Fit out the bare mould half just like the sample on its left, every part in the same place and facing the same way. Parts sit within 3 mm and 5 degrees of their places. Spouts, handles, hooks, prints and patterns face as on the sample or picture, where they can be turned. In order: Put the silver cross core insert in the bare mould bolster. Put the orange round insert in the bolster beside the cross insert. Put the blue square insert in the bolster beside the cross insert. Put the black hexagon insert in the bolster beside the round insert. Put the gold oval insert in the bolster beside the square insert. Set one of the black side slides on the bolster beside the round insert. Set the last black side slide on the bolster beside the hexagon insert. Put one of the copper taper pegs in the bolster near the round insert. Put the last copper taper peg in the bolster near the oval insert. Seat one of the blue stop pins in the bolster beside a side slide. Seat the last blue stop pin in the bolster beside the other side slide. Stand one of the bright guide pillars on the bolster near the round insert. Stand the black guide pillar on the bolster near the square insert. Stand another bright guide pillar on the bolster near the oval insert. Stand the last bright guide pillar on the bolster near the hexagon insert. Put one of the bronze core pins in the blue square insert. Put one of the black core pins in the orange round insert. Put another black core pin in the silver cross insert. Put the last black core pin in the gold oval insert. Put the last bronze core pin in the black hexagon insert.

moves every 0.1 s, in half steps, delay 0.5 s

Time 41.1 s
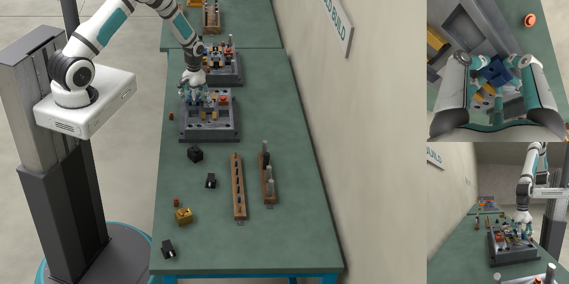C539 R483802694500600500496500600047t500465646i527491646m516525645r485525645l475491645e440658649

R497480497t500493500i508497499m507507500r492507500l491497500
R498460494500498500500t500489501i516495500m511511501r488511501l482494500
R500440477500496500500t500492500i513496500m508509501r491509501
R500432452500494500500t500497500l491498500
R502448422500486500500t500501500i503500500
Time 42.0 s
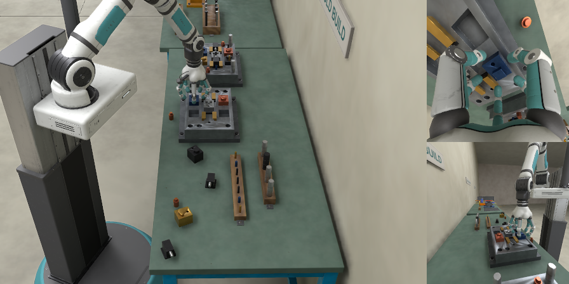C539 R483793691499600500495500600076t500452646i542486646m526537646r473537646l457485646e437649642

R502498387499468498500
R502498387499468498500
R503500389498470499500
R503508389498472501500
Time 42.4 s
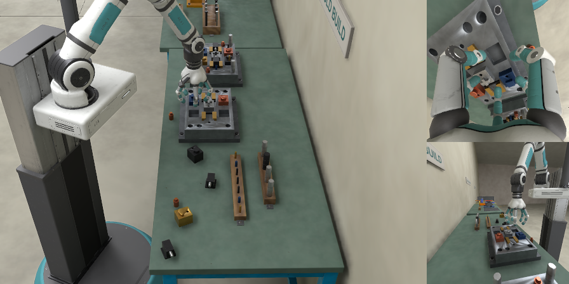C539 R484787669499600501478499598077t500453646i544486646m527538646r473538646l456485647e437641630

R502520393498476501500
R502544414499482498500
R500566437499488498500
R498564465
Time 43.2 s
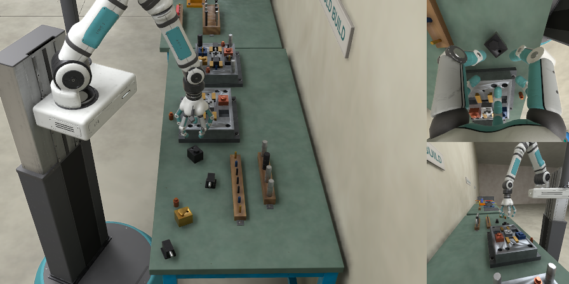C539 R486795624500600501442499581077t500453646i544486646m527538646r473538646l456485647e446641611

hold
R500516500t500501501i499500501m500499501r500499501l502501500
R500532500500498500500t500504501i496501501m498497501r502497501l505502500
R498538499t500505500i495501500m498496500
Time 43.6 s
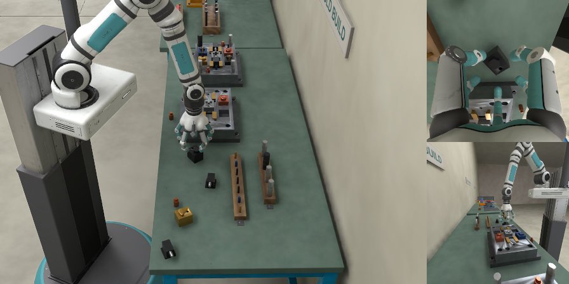C539 R486804621500600500441500581077t500453646i544486646m527538646r473538646l456485647e450646611

R498532499t500506500i495502500m497496500r503496500l505502500
R498524499t500506500i494502500m497496500r503495500l505502500
R498516499t500505500i495502500m497496500r503495500l505502500
Rt500506500i495502500m497496500r503496500l505502500
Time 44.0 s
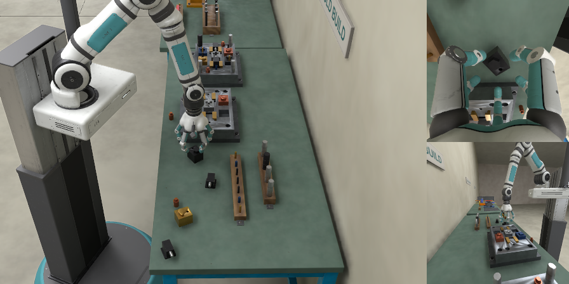C539 R486806621500600500441500581077t500454647i544486647m527538647r473538647l457486647e453648612

Rt500506500i494502500m497496500r504496500l505502500
Rt500506500i495502500m497496500r504496500l506502500
R496500499t500500499i494502500m497496500r501499500l506501500
Rt500500499i494502499m500500499l506501499
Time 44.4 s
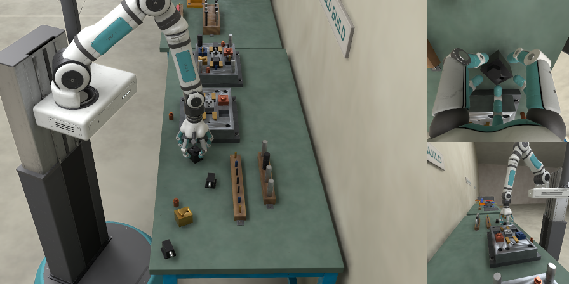C539 R486813621500600500440500580064t500461647i537488647m524533647r476533647l463488647e457653613

Ri494502499l506502499
R498498499i497501500m501500500l501500500
Rt500513495i485505493m490485494r511485493l516505493
Rt500524488i470509481m480472483r520472482l530510481
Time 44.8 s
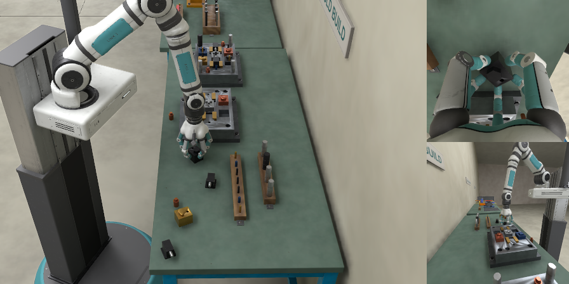C539 R486813621500600500440500580055t500466648i531490647m521529647r479530647l469490647e457653613

Rt500532482i460512470m475465473r525464472l540513470
Rt500531483m479466475r520466475
Ri462511472m483466477r516466477l539511472
Rm486466478
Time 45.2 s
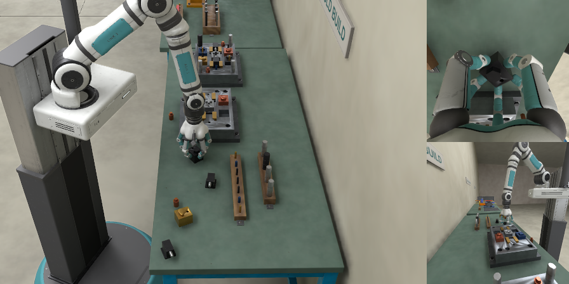C539 R486813621500600500440500580053t500465646i527492647m520528646r480528647l472491647e457653613

Rr514466478
hold
Rm487465478r513465478
hold
R498494499
Ri461511471m489465478r512465478l539512471
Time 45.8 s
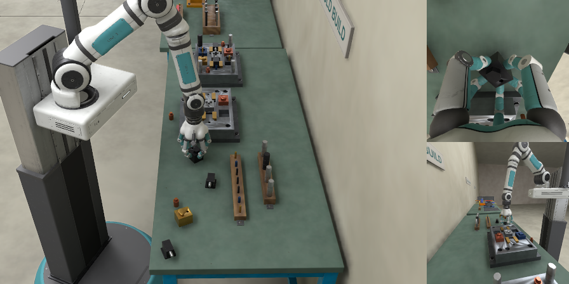C539 R486814621500600500440500580046t500466646i526492646m513526644r486526645l474492646e457653613

hold
Rm490465479r511465479
hold
R498484501m491465479r510464479
R498466501
R501440504500506500500m492464479r508464479l539512470
R505410511500516500500
R511402522500530500500
R516416533500550500500i461512470m493464480r507464480
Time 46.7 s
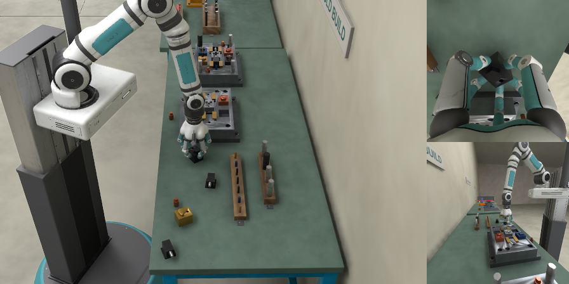C539 R486813621500600500440500580046t500466646i526492646m514526645r486526645l474492646e456653613

R522438539500564500500
R521456537500568500500m494464480r506464480l539513470
R518472534500568500500
R515480531500568500500m495464480r505464481
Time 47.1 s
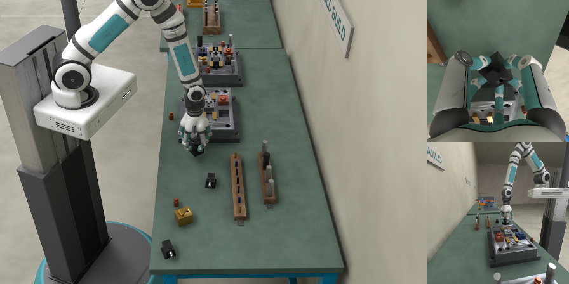C539 R487800623500600500447500585046t500466646i526492646m514526645r486526645l474491646e446642612

R515484529500568500500
R514488527500570500500t500532482m496463480r504464480l540513469
R514490527499570498500
R512492526500568500500i460512469m497463480r503463481
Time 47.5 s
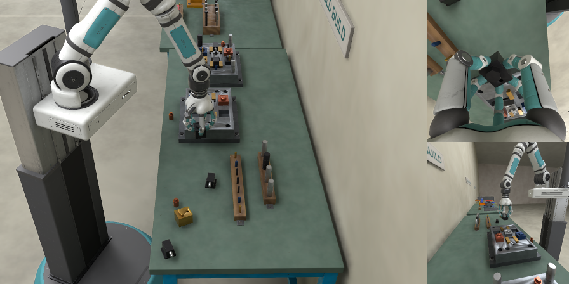C539 R491788631500600500491500600046t500466646i526492646m514525645r485526645l474491646e441638614

R512492526500568500500
R514494525501570498500m498463480r502463481
R512494526502568499500
R512494526500568500500m499463481r501463481
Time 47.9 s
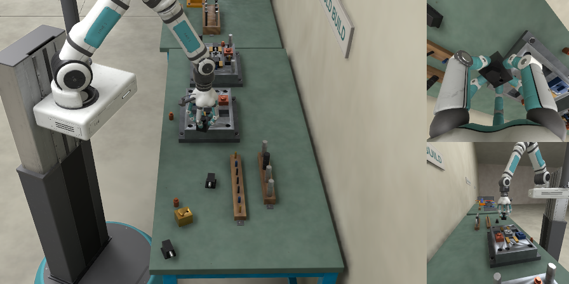C539 R495787638500600500542500591046t500466646i526492646m514525645r485525645l474491646e442640617

R513492523500568500500
R514492525500570500500
R511494524500570500500m500463481r500463482l540514468
R512494526500568500500
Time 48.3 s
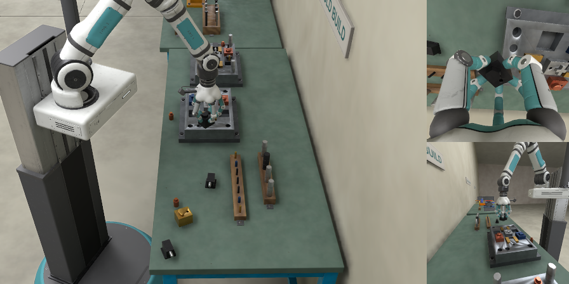C539 R499787644500600500581500558046t500465646i526492646m514525645r485525645l474491646e443642619

R512492526500568500500
R512492526500568500500
R514494525501568498500
R514494527501570498500
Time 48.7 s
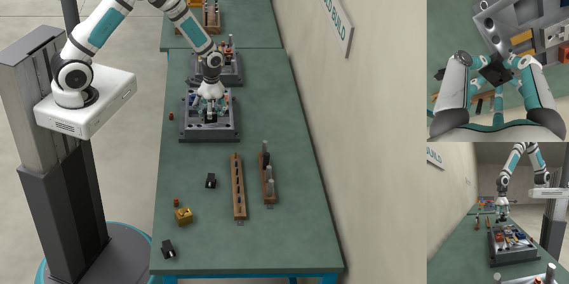C539 R502786649500600500599500510046t500465646i526491646m515525645r485525645l474491646e445644622

R512494528500570500500
R515492529500568500500
R515492531500568500500
R516492533502568499500
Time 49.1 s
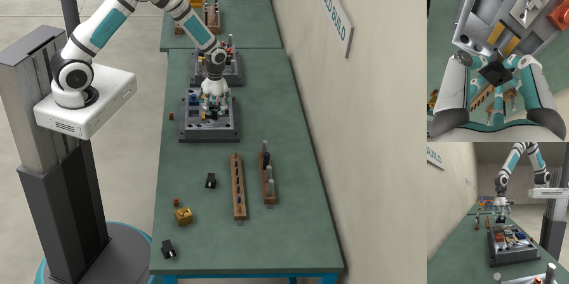C539 R505786655500600500592500460046t500465646i526491646m515525645r485525645l474491646e446646625

R519496536502568499500i460512468r500464482l541513468
R522498539500566500500
R516508533500552500500
R509520522502532499500m501464482
